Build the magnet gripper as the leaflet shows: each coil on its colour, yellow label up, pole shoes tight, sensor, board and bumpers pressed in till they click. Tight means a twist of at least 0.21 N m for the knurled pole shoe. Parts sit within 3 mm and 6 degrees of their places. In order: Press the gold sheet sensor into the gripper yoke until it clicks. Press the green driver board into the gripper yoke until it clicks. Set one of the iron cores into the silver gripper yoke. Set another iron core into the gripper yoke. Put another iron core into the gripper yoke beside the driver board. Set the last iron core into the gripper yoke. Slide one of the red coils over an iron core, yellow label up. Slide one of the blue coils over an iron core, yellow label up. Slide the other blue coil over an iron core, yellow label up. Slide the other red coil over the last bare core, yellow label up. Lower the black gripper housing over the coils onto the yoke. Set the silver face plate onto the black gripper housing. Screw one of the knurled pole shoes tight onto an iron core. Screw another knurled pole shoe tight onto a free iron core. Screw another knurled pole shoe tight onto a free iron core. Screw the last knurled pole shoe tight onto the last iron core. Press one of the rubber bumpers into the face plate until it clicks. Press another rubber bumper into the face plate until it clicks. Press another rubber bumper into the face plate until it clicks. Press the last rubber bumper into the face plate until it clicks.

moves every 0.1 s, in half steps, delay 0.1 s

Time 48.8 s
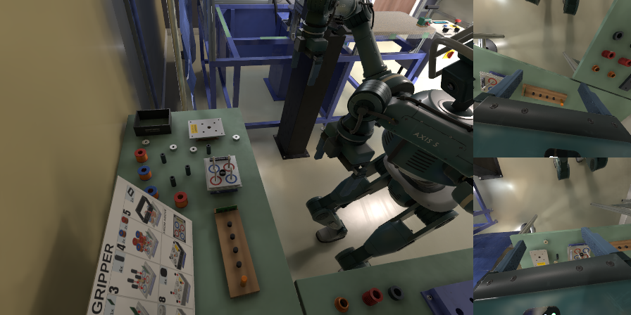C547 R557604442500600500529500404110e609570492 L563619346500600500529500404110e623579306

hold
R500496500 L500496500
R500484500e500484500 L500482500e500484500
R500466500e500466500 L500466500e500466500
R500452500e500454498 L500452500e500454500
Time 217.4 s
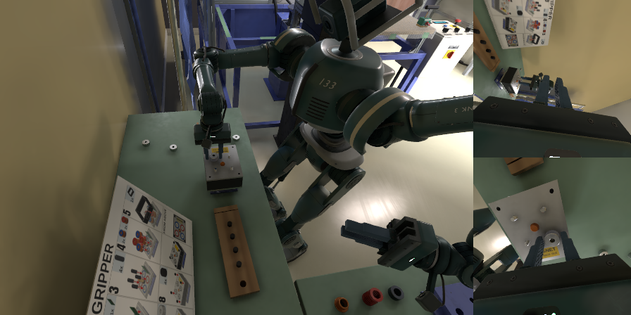C547 R486657393500600500406501466034e475608468 L554609306405499531502400502013e625547324

R500500500500388500500
R500500500500388500500
R500500500498388499500
R500500500498386499500e499490504
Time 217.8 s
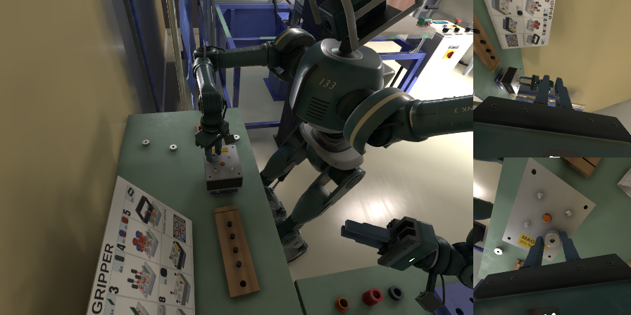C547 R486657393500600500459500409034e475607468 L554609306405499531502400502013e625547324

R500500500500386500500
R498500499499386502500
R500500500498388499500
R500500500498386499500
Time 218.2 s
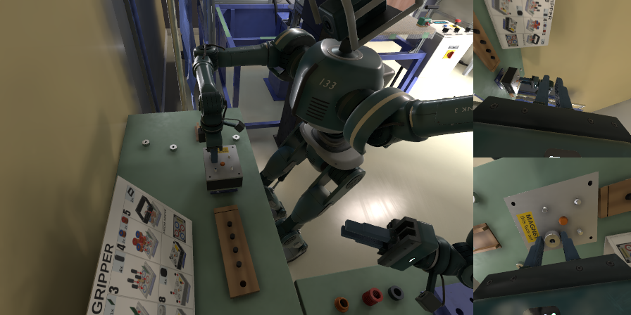C547 R486657393500600500529501404034e475606468 L554609306405499531502400502013e625547324

R500500500498386499500
R500500500498386501500
R500500500499402502466
R500500500500476500500
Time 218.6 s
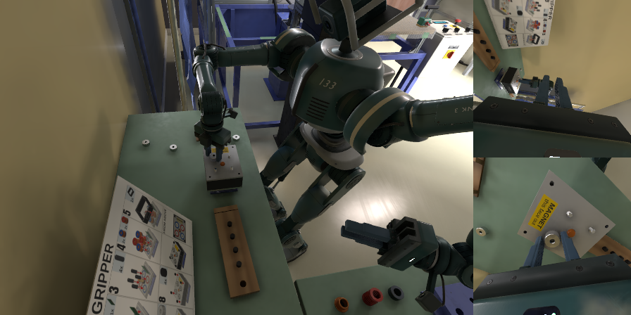C547 R486657393500600500589500455034e475605468 L554609306405499531502400502013e625547324

R500500500502560501500
R500500500502604501500
R500500500501612498500
R500500500501612498500
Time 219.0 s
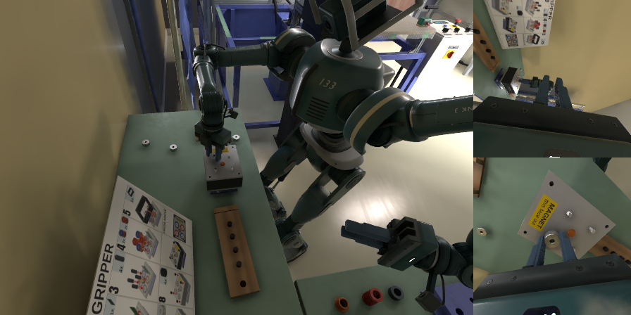C547 R486657393499600500578501438028e475605468 L554609306405499531502400502013e625547324

R500500500502614501500
R500500500502614501500
R500500500502614501500
R499500502502612499500
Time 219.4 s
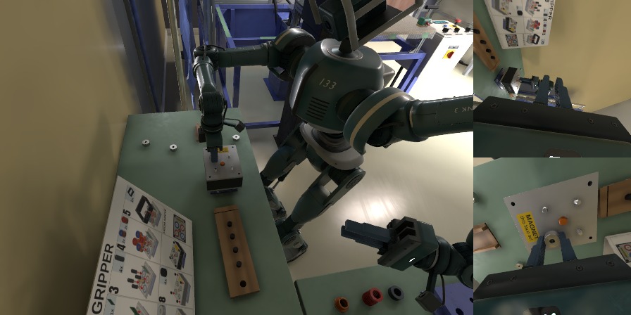C547 R486657393500600500509500400028e475606468 L554609306405499531502400502013e625547324

R499500502502612499500
R499500502502614499500
R499500502502614499500
R499500502502614499500
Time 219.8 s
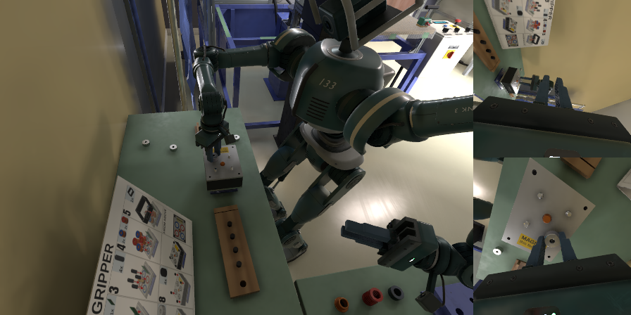C547 R486657392500600500434500425028e475607468 L554609306405499531502400502013e625547324

R499502502502614499500
R499502502502612499500
R501502502502614499500
R501502502502614499500
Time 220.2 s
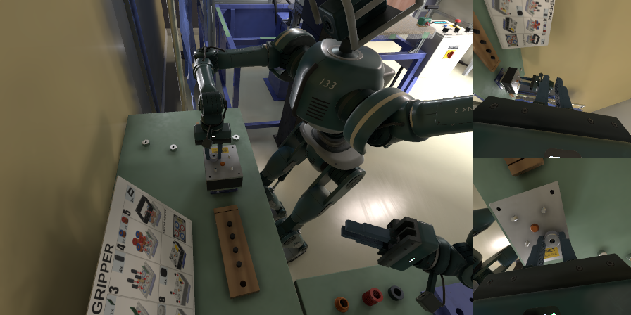C547 R486657392500600499400500495028e475608468 L554609306405499531502400502013e625547324

R501502502502612499500
R501502502502612499500
R501502502501614498500
R501502502501614498500e500500500
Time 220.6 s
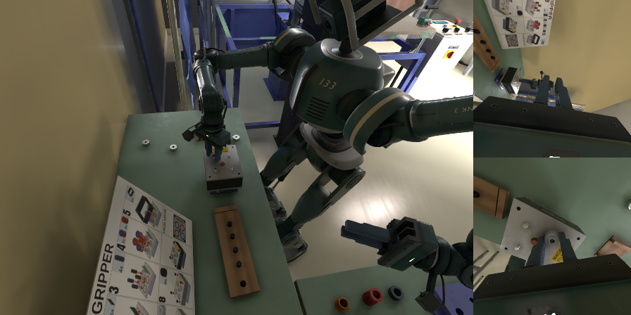C547 R486657392499600500435500576028e476609468 L554609306405499531502400502013e625547324

R501502502501612496500
R502502501501614496500
R502502501502614499500
R502502501502614499500
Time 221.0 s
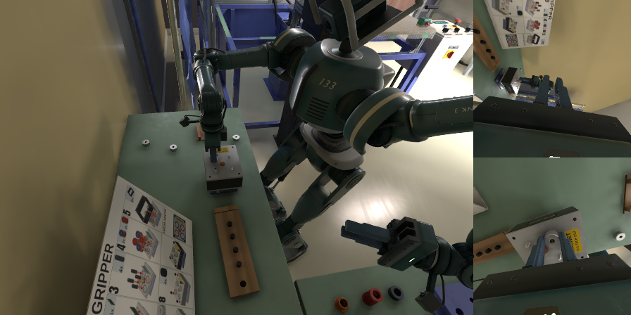C547 R486657393500600499500501600028e476610468 L554609306405499531502400502013e625547324

R502502501502614499500
R502502501502612499500
R502502501502606499500
R502502501502568499500
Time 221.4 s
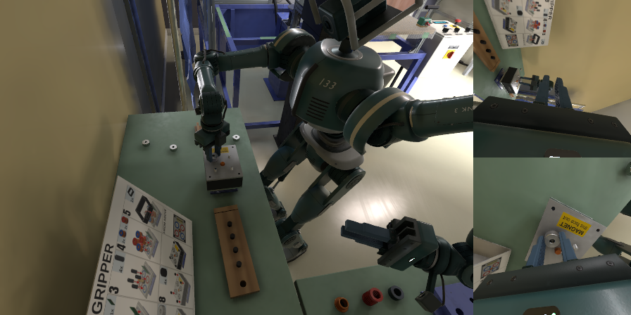C547 R486657393499600499579501561028e476611468 L554609306405499531502400502013e625547324

R500502500501528498500
hold
hold
R500502500500454500510
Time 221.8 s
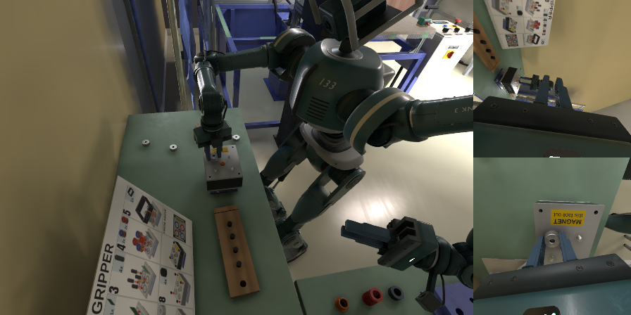C547 R486657393499600499590501543028e476611468 L554609306405499531502400502013e625547324

R500502500500410500506
R502502501500388500500
R500498500498386499500
R500498500498388499500
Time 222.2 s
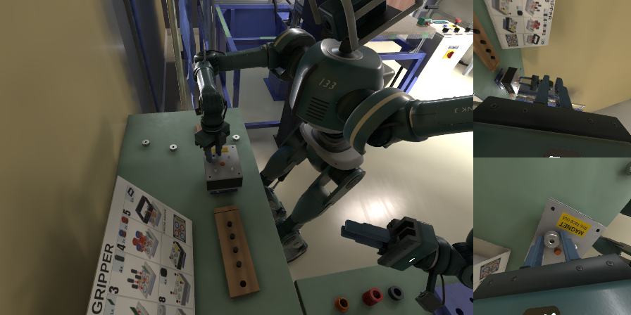C547 R486658393500600500558500582034e476611468 L554609306405499531502400502013e625547324

R498500499498388499500
R500500500500388500500
R500500500499386502500
R500500500498388501500
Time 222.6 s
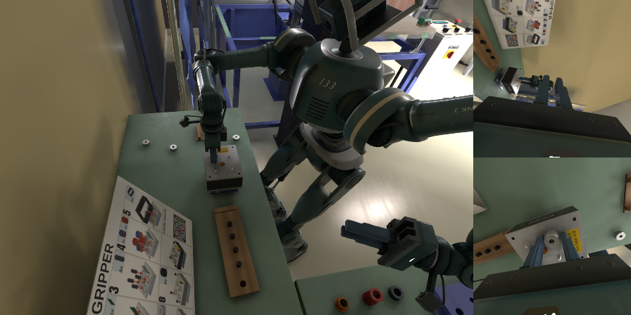C547 R486657393500600500471500596034e476609468 L554609306405499531502400502013e625547324

R500500500498386499500
R500500500500388500500
R500500500500386500500
R500500500498388499500
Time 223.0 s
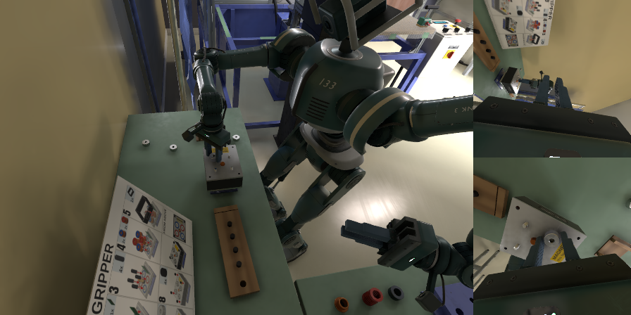C547 R486658393500600500416500554034e475609468 L554609306405499531502400502013e625547324

R500498500498388499500
R500500500498386501500
R500500500498386501500
R500500500498388499500
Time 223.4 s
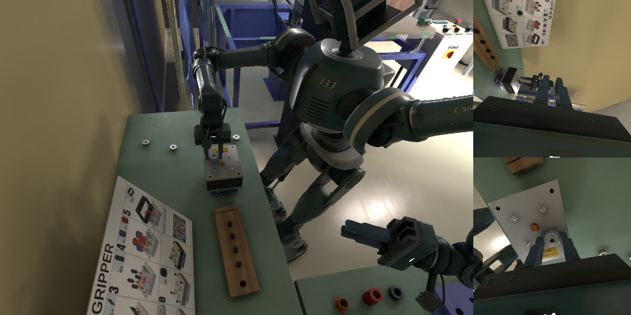C547 R486657393500600500406500466034e475608468 L554609306405499531502400502013e625547324

R500500500500388500500
R500500500500388500500
R500500500500388500500
R500500500498388499500
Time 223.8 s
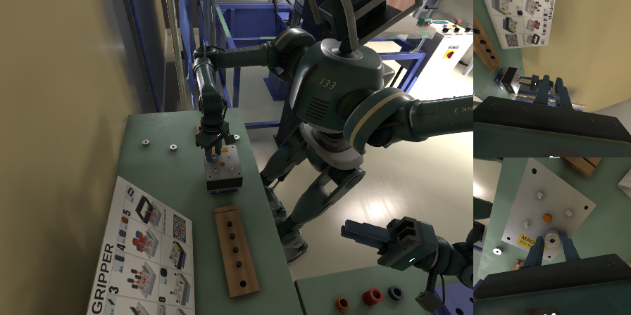C547 R486657393500600500459500409034e475607468 L554609306405499531502400502013e625547324

R500500500498386499500e499488504
R500500500498386499500
R498500499498388501500
R500500500499388502500
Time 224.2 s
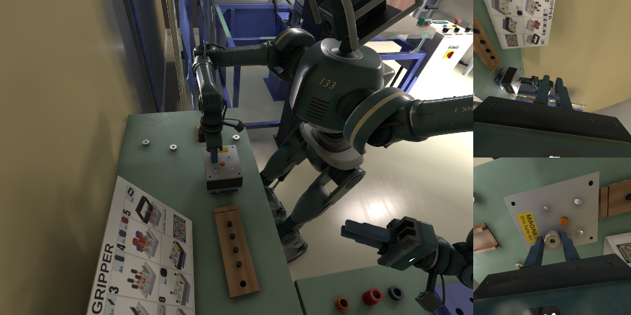C547 R486657393500600500539500408034e475605468 L554609306405499531502400502013e625547324

R500500500500388500500
R501500498500386500500
R500500500498402499466
R500500500500476500500
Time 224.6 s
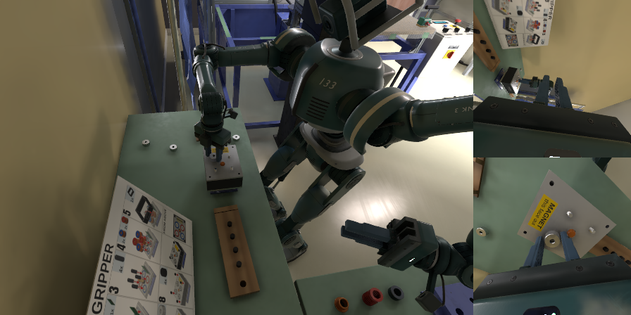C547 R486657393500600500593500464034e475605468 L554609306405499531502400502013e625547324

R500500500500560500500
R500500500502604501500
R500500500502614501500
R500500500502612501500
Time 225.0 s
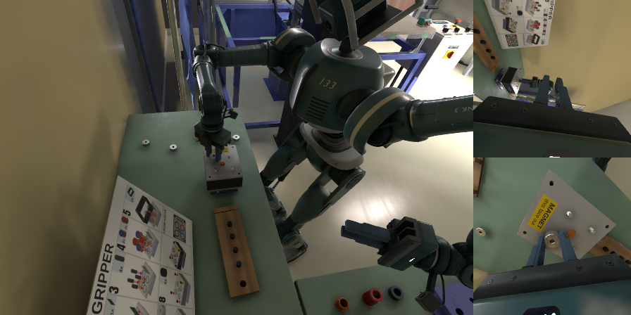C547 R486657393500600500572500430028e475605468 L554609306405499531502400502013e625547324

R500500500500614500500
R500500500500614500500
R500500500502612499500
R499500502502612499500
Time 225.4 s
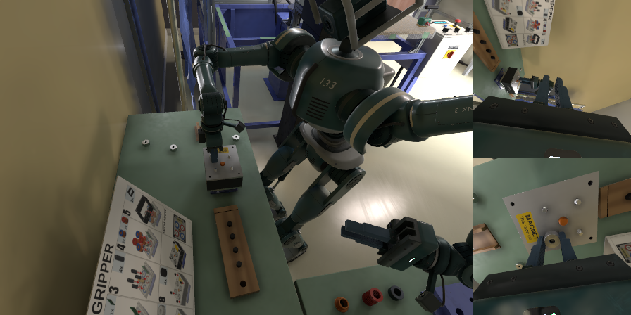C547 R486657393500600500509500400028e475606468 L554609306405499531502400502013e625547324

R499500502502612501500
R499500502502614501500
R499500502502612499500
R499500502502612499500
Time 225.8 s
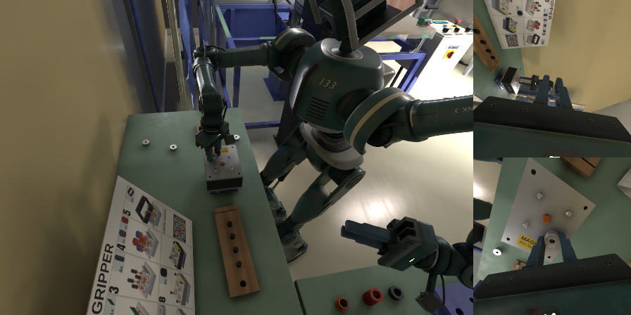C547 R486658393500600500427500432028e475607468 L554609306405499531502400502013e625547324

R499500502502614499500
R499500502502612499500
R501500502502614499500
R501500502502614499500
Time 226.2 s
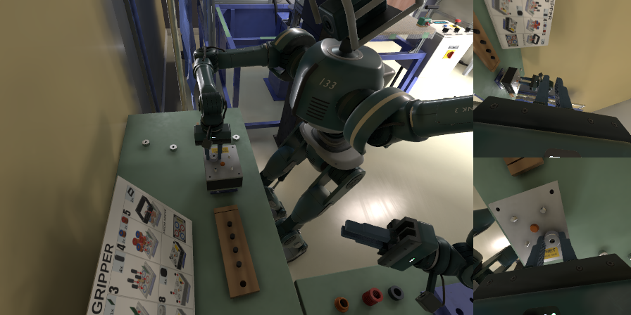C547 R486658392500600500400500496028e475608468 L554609306405499531502400502013e625547324

R501500502502614499500
R501500502502612499500
R501500502502614499500
R501500502502612499500
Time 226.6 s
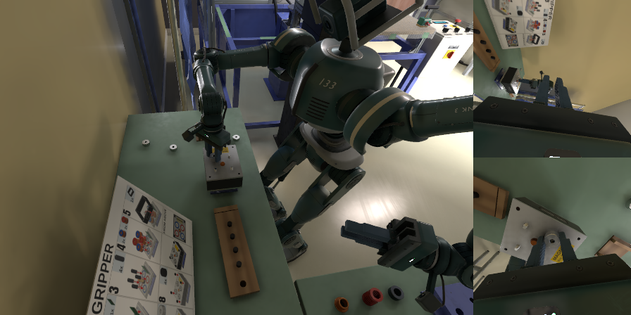C547 R486658393500600500428500570028e475609468 L554609306405499531502400502013e625547324

R502500501502612499500
R502500501502614499500
R502500501502614499500
R502500501502612499500
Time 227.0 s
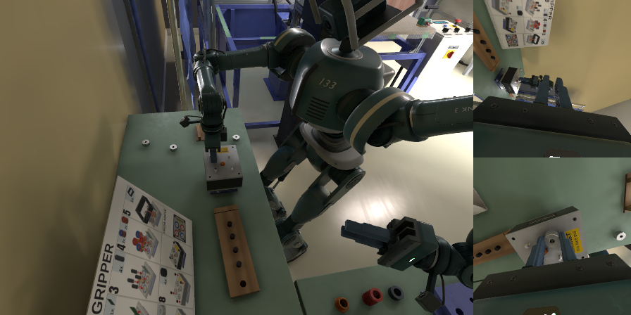C547 R486658393500600500501500600028e476610468 L554609306405499531502400502013e625547324

R502500501502614501500
R500500500502612501500
R500502500501606498500
R500500500501568498500
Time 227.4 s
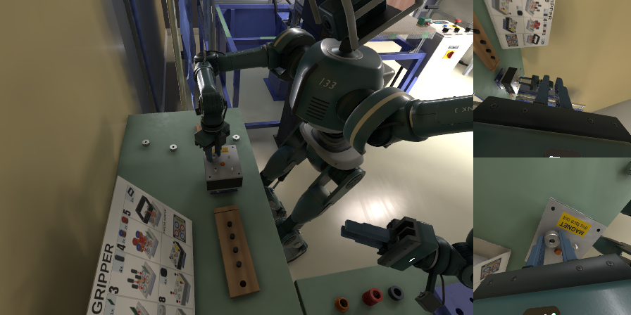C547 R486658393499600500579501561028e476612468 L554609306405499531502400502013e625547324

hold
hold
hold
R500500500500456500510
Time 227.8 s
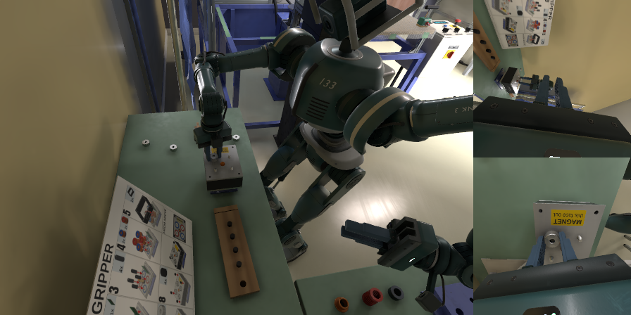C547 R486658393500600499590501543028e476612468 L554609306405499531502400502013e625547324

R500500500500410500506
R500500500500390500500
R500500500500388500500
R500500500498388499500
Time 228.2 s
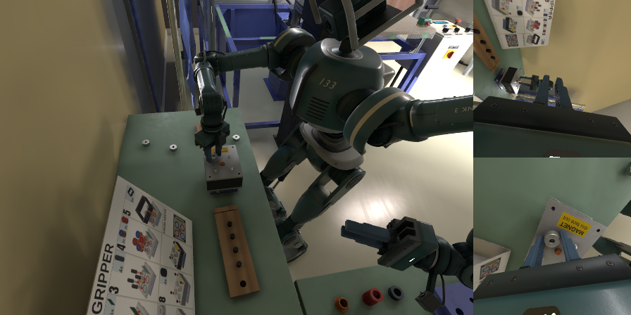C547 R486658393500600500550500587034e476611468 L554609306405499531502400502013e625547324

R500500500498386499500
R499500502498388499500
R500500500500388500500
R500500500498388501500
